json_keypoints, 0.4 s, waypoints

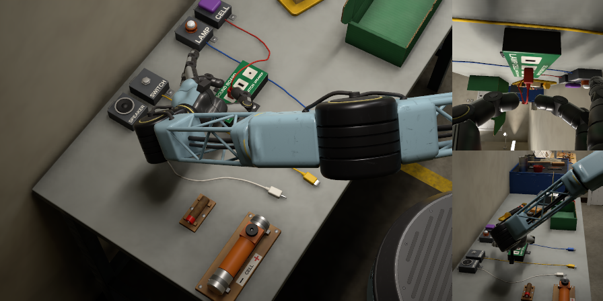R 737 68 85, -12 -86 -50, 99 -13 0, 22, tips 0 -25 157, 30 106 171, 0 20 159, -30 100 173. Camera 338 886 1456, 22 -43 -88, -91 -41 -3
{"arm": {"points": [750.6, 170.6, 145.4, 715.8, 70.5, 85.4, 757.3, 64.8, 85.3], "thumb": [0.0, -24.7, 157.4], "index": [30.3, 106.1, 171.4], "middle": [0.0, 20.4, 159.2], "ring": [-30.3, 100.2, 173.4]}}

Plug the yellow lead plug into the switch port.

{"arm": {"points": [760.7, 188.1, 207.5, 698.9, 107.0, 139.1, 745.7, 84.2, 143.8], "thumb": [0.0, -28.9, 158.1], "index": [30.3, 123.7, 157.3], "middle": [0.0, 26.3, 159.5], "ring": [-30.3, 123.9, 158.0]}}
